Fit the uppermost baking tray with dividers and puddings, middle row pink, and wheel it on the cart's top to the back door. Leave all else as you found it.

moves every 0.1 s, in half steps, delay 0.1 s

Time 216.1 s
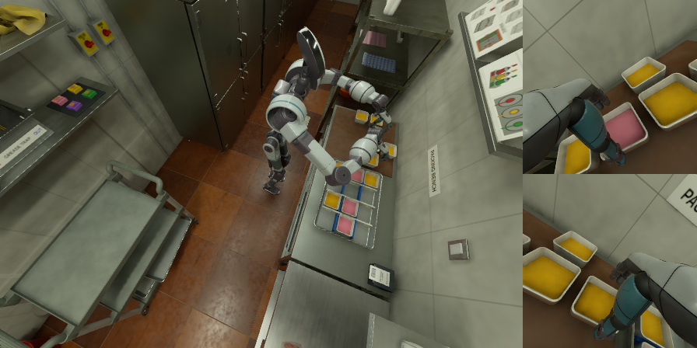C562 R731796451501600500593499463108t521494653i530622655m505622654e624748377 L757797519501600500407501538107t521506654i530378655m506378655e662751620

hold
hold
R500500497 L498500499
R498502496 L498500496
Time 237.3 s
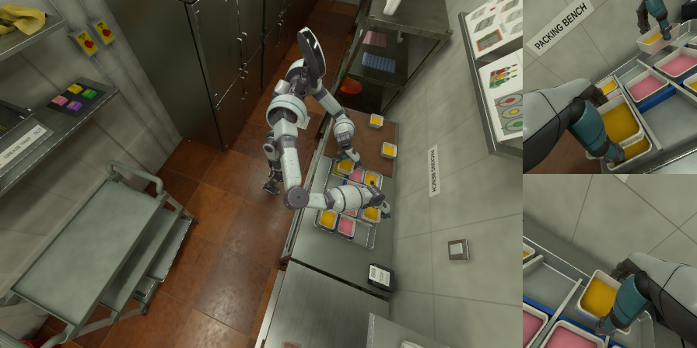C562 R692788336501600500592499462098t521500654i530618655m506618655e551728333 L664789422501600500409501541096t521499653i530383655m506382655e672778533

R464498402e468486496 L453502407e527422408
R463500404e472488497 L452510408e502452408
R463496409e477488497 L454512415e477484417
R477496445 L469508449e479500451
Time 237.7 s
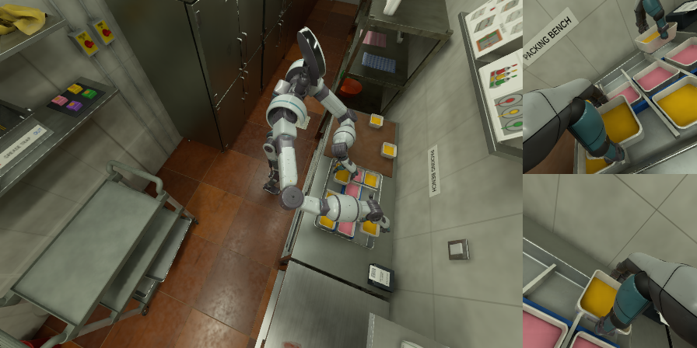C562 R683788311501600500592499462098t521500654i530618655m506618655e544725332 L652790399501600500409501541096t521499653i530383655m506382655e675765512

L489498484e495500486
hold
L504496508497500500500
hold
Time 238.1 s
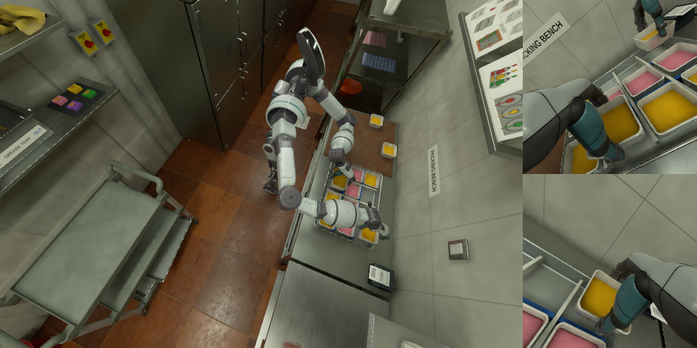C562 R680788304501600500592499462098t521500654i530618655m506618655e542724332 L647792392501600500409501541096t521499653i530383655m506382655e673765505

hold
hold
hold
hold
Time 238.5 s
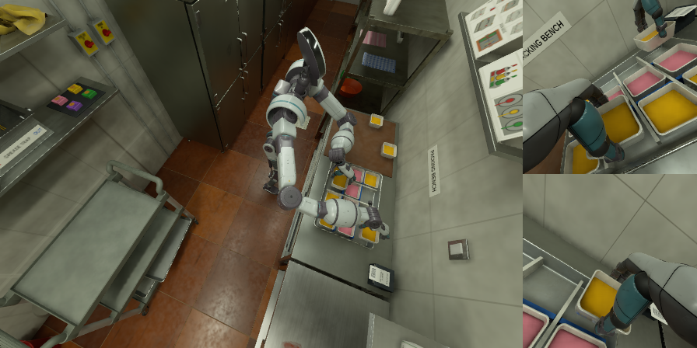C562 R680788304501600499592499461098t521500654i530618655m506618655e542724332 L648791392501600499409501541096t521499653i530383655m506382655e673765506

hold
R500494503
Lt502465499
hold
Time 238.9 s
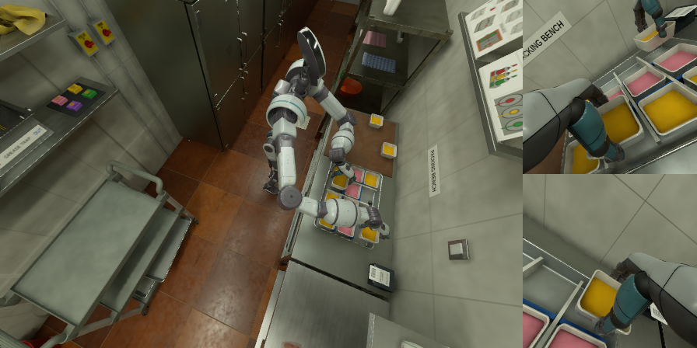C562 R680788304501600499592499461098t521500654i530618655m506618655e542724332 L648791392501600499409501541096t521499653i530383655m506382655e673765506

hold
R499496502 L488516506503498500500
L481536508506496499500
L485544506506498502500
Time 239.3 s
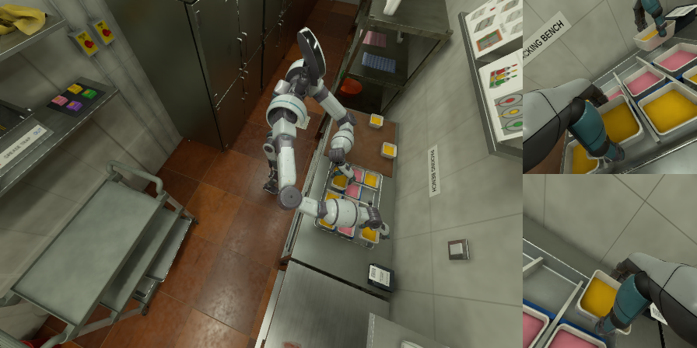C562 R680787304501600499592499461098t521500654i530618655m506618655e542724332 L647793393501600500409501541096t521499653i530383655m506382655e672765505

L496542502504500505500
L502536501502500507500e496512509
L503530502500500503500e498508509
L512518497e501502506
